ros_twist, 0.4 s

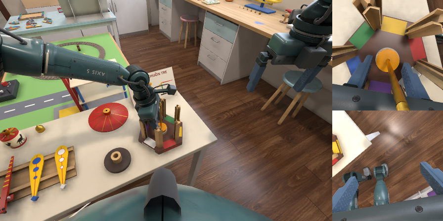R 419 -278 1013, 0 1 -100, 0 -100 -1, 110. L 473 19 800, -2 -28 -96, -100 9 0, 52. Base. Camera 109 -1 1260, 68 -1 -73, -2 -100 0

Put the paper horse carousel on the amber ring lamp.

right_twist: {linear: {x: 0.000, y: 0.000, z: 0.000}, angular: {x: 0.00, y: 0.00, z: 0.00}}
right_gripper: {position: 0.110}
left_twist: {linear: {x: 0.000, y: 0.000, z: 0.163}, angular: {x: 0.00, y: 0.00, z: 0.00}}
left_gripper: {position: 0.052}
cmd_vel: {linear: {x: 0.000, y: 0.000}, angular: {z: 0.000}}
